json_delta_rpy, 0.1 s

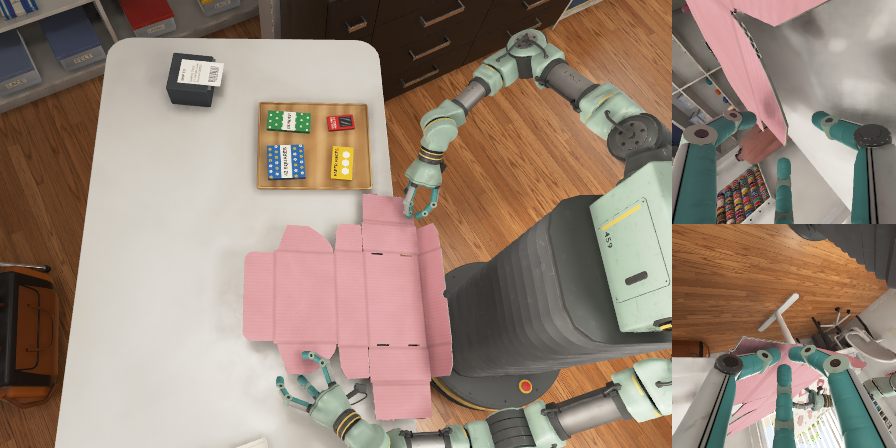R 421 -234 873, 19 65 -74, -26 76 60, 13, tips 0 -13 146, 13 7 147, -13 8 147. L 738 166 921, 61 -68 -41, -27 30 -91, 71, tips 0 44 146, 38 -22 146, -37 -22 146. Base. Camera 746 259 2100, -9 -35 -93, -100 5 8

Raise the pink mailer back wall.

{"right": {"position": {"x": 0.3, "y": -1.0, "z": 0.3}, "grip": 0.10}, "left": {"position": {"x": 0.7, "y": -5.5, "z": 3.8}, "rotation": {"roll": 0.6, "pitch": -4.7, "yaw": -2.2}}}
